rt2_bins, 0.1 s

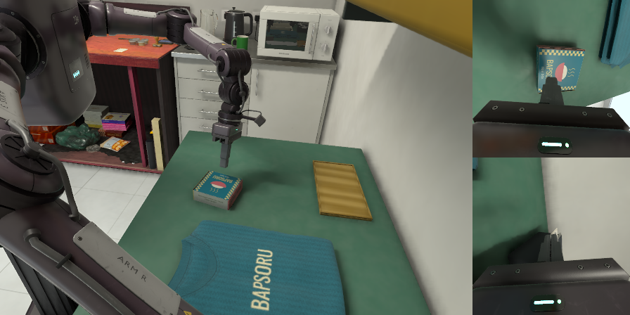R 655 -659 81, 87 -26 -41, 40 -10 91, 0. L 483 -25 89, -13 -24 -96, -47 -84 27, 0. Base. Camera 403 -744 568, 13 83 -53, 99 -13 4

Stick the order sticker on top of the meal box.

0 127 128 128 128 128 128 255 128 128 128 128 128 128 255 128 128 128
